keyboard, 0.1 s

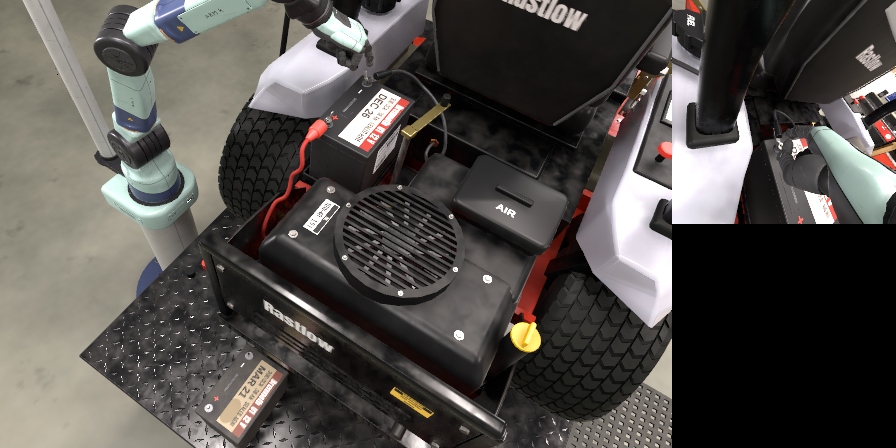R 60 583 745, 0 100 -1, 98 0 21, 0, tips 33 78 94, 31 111 121, 5 40 64, -10 38 59, -22 37 55. Camera 1929, 7 83 55, 100 -9 0

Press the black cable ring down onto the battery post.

> d3 r2 s4
